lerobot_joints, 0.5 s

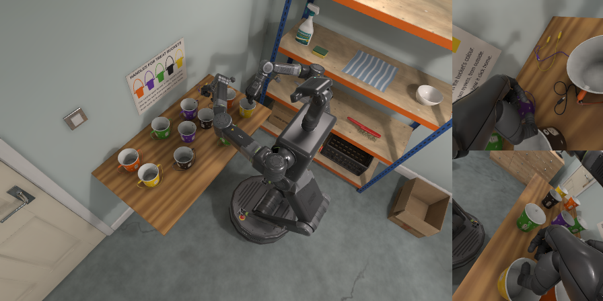R joints 64 64 -59 110 109 -74 -46, 382 -219 962, -5 1 -100, 4 100 0, 11, tips 17 29 106, 17 66 108, 6 44 74, -10 40 66, -22 39 59. L joints 85 -7 -85 48 55 -72 37, 617 -80 937, -6 20 -98, -95 30 12, 11, tips 17 -28 107, 17 -65 108, 6 -43 74, -10 -40 66, -21 -39 59. Torso joints 301. Base. Camera -65 790 2143, 27 -45 -85, -80 -60 7
{"right_j1.pos": 63.9, "right_j2.pos": 64.1, "right_j3.pos": -59.4, "right_j4.pos": 110.2, "right_j5.pos": 108.8, "right_j6.pos": -74.2, "right_j7.pos": -46.3, "right_grip.pos": 11, "right_thumb_x.pos": 17.2, "right_thumb_y.pos": 28.7, "right_thumb_z.pos": 105.9, "right_index_x.pos": 17.4, "right_index_y.pos": 65.7, "right_index_z.pos": 107.8, "right_middle_x.pos": 6.1, "right_middle_y.pos": 43.6, "right_middle_z.pos": 74.1, "right_ring_x.pos": -9.6, "right_ring_y.pos": 40.3, "right_ring_z.pos": 65.8, "right_little_x.pos": -21.5, "right_little_y.pos": 39.1, "right_little_z.pos": 59.2, "left_j1.pos": 85.5, "left_j2.pos": -7.1, "left_j3.pos": -84.6, "left_j4.pos": 47.7, "left_j5.pos": 55.1, "left_j6.pos": -71.6, "left_j7.pos": 37.2, "left_grip.pos": 12, "left_thumb_x.pos": 17.3, "left_thumb_y.pos": -28.2, "left_thumb_z.pos": 106.7, "left_index_x.pos": 17.4, "left_index_y.pos": -65.5, "left_index_z.pos": 107.5, "left_middle_x.pos": 6.5, "left_middle_y.pos": -43.5, "left_middle_z.pos": 73.8, "left_ring_x.pos": -9.7, "left_ring_y.pos": -40.0, "left_ring_z.pos": 66.0, "left_little_x.pos": -21.4, "left_little_y.pos": -39.1, "left_little_z.pos": 59.2, "t1.pos": 301.2, "forward.pos": 0.0, "left.pos": 0.0, "turn_left.pos": 0.0}

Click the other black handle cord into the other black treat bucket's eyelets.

{"right_j1.pos": 64.0, "right_j2.pos": 64.0, "right_j3.pos": -59.5, "right_j4.pos": 110.2, "right_j5.pos": 108.7, "right_j6.pos": -74.2, "right_j7.pos": -46.2, "right_grip.pos": 12, "right_thumb_x.pos": 17.1, "right_thumb_y.pos": 28.7, "right_thumb_z.pos": 105.9, "right_index_x.pos": 17.1, "right_index_y.pos": 66.0, "right_index_z.pos": 108.4, "right_middle_x.pos": 6.5, "right_middle_y.pos": 43.8, "right_middle_z.pos": 74.3, "right_ring_x.pos": -9.6, "right_ring_y.pos": 40.3, "right_ring_z.pos": 66.0, "right_little_x.pos": -21.4, "right_little_y.pos": 39.2, "right_little_z.pos": 59.2, "left_j1.pos": 85.4, "left_j2.pos": -7.0, "left_j3.pos": -84.6, "left_j4.pos": 47.9, "left_j5.pos": 55.1, "left_j6.pos": -71.6, "left_j7.pos": 37.3, "left_grip.pos": 12, "left_thumb_x.pos": 17.3, "left_thumb_y.pos": -28.1, "left_thumb_z.pos": 106.7, "left_index_x.pos": 16.8, "left_index_y.pos": -65.7, "left_index_z.pos": 107.0, "left_middle_x.pos": 6.5, "left_middle_y.pos": -43.5, "left_middle_z.pos": 73.9, "left_ring_x.pos": -9.7, "left_ring_y.pos": -40.0, "left_ring_z.pos": 65.5, "left_little_x.pos": -21.2, "left_little_y.pos": -39.2, "left_little_z.pos": 59.3, "t1.pos": 301.2, "forward.pos": 3.2, "left.pos": -49.4, "turn_left.pos": 2.5}
